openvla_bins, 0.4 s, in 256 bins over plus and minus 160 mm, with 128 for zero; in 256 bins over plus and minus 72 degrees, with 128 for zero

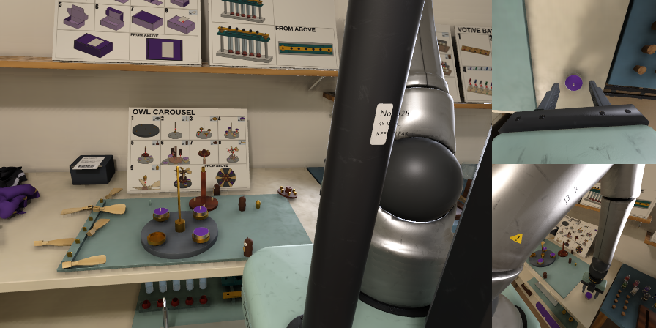R 258 157 878, -4 93 36, 94 -8 32, 58. Camera 1295, 4 -93 -36

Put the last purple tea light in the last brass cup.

127 141 134 128 128 128 133
